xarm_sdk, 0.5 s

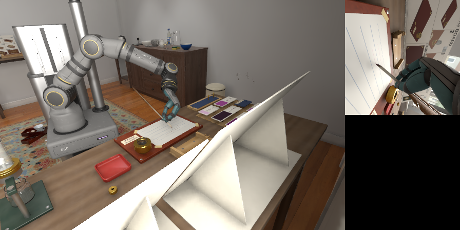R 396 329 811, 17 -72 -68, 97 23 0, 1, tips 12 33 104, 18 47 105, 4 47 105. Base. Camera 967 54 1144, -78 42 -45, 50 87 -5
arm.set_servo_cartesian([396.4, 328.9, 810.6, 179.9, 47.3, 103.1])
arm.set_gripper_position(15)
arm.move_thumb(12.5, 33.3, 104.1)
arm.move_index(18.1, 47.2, 104.8)
arm.move_middle(3.5, 47.5, 104.9)
base.move(0.0, 0.0, 0.0)

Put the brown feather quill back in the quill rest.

arm.set_servo_cartesian([407.2, 281.3, 810.8, 180.0, 47.2, 103.3])
arm.set_gripper_position(0)
arm.move_thumb(13.0, 37.4, 102.9)
arm.move_index(17.8, 45.7, 104.4)
arm.move_middle(3.6, 46.5, 104.5)
base.move(0.1, 0.1, 0.0)
